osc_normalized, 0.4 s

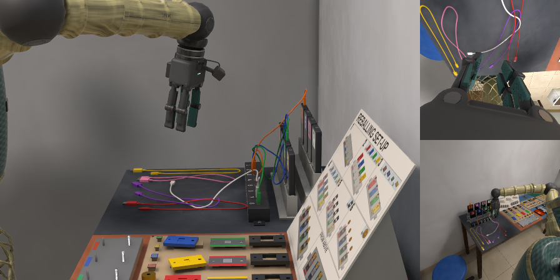R 601 -322 188, -14 12 -98, -64 -76 0, 42. Base. Camera 284 -1889 521, 23 94 -23, 97 -24 -3

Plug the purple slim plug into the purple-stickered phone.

[-0.158, 0.081, -0.184, 0.197, 0.195, -0.187, 0.25, 0.000, 0.000, 0.000]
